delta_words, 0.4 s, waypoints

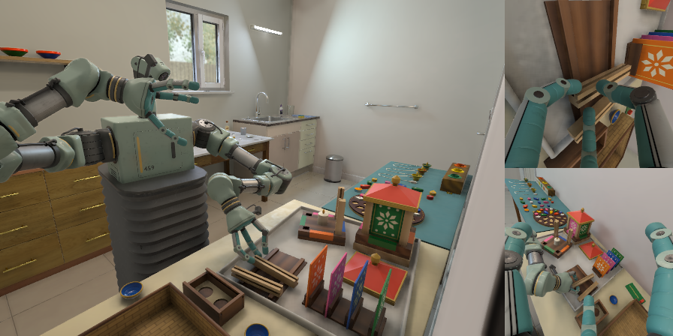R -154 57 664, 95 28 13, 6 23 -97, 142, tips 0 -82 147, 71 41 147, -71 41 147. L 25 472 671, 52 71 -48, 79 -61 -4, 32, tips 0 19 147, 16 -10 147, -30 -17 146. Base. Camera 521, 0 30 96, 100 -1 0

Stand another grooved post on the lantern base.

R tipaway 0 L down 15 tipaway 0 open 1t500500500i500500500m500500500 B500500500
